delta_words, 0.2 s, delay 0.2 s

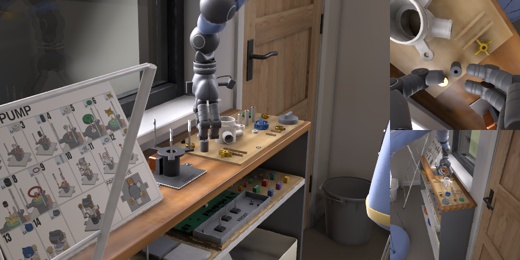R 27 514 1499, 0 100 1, 20 0 -98, 32, tips 0 -28 158, 15 27 160, -15 27 160. Camera 1427, 0 32 95, 100 0 0

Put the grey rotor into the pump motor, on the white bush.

R left 1 down 7 away 1 tipaway 0 open 1t500500500i500500500m500500500
